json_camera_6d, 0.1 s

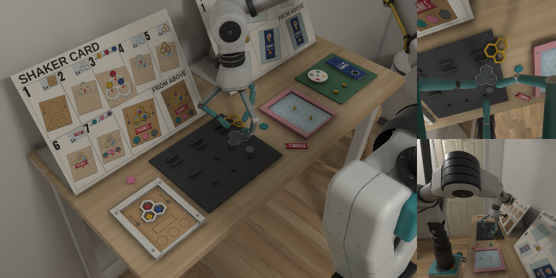R 80 -15 1108, 13 79 59, 99 -6 -13, 42, tips 0 -27 167, 24 14 167, -24 14 167. Camera 808, 0 -71 -71
{"arm": {"position": [0.080, -0.015, 1.108], "rotation": [0.064, -0.604, 0.795, 0.990, -0.062, -0.126], "gripper": 0.042, "thumb": [0.000, -0.027, 0.167], "index": [0.024, 0.014, 0.167], "middle": [-0.024, 0.014, 0.167]}}

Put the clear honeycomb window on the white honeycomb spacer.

{"arm": {"position": [0.079, -0.011, 1.117], "rotation": [0.064, -0.607, 0.792, 0.990, -0.061, -0.127], "gripper": 0.042, "thumb": [0.000, -0.028, 0.167], "index": [0.024, 0.014, 0.167], "middle": [-0.024, 0.014, 0.167]}}
